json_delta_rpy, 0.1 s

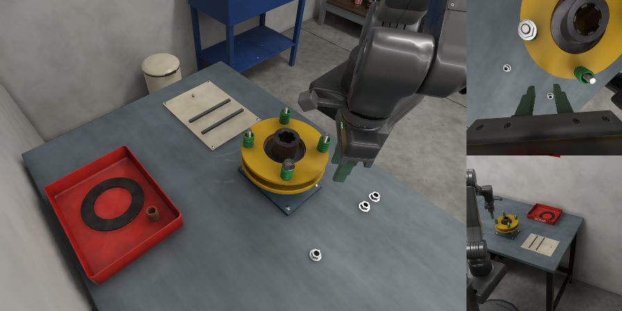R 477 173 148, 0 -1 -100, -76 -65 0, 32. Base. Camera 843 299 581, -41 -49 -77, -76 65 -1

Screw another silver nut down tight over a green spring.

{"arm": {"position": {"x": -14.6, "y": 13.7, "z": -16.1}, "rotation": {"roll": 0.0, "pitch": 0.4, "yaw": 9.0}}}
